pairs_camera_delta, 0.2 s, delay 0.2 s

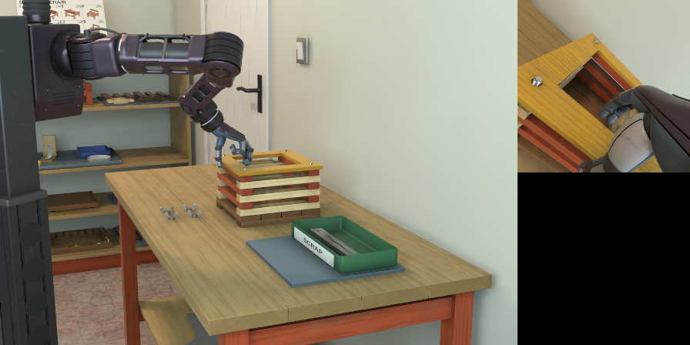R -69 -27 1866, 5 97 22, 94 -12 31, 57, tips 12 5 104, 20 74 106, 5 74 105, -8 34 56, -18 33 50. Base. Camera 544, -1 -97 -23

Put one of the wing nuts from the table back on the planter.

position x=+0 y=-21 z=-5 grip=-1 thumb thumb_x=+0 thumb_y=+0 thumb_z=+0 index index_x=+0 index_y=+0 index_z=+0 middle middle_x=+0 middle_y=+0 middle_z=+0 ring ring_x=+0 ring_y=+0 ring_z=+0 little little_x=+0 little_y=+0 little_z=+0 | base forward=+0 left=+0 turn_left=+0.0
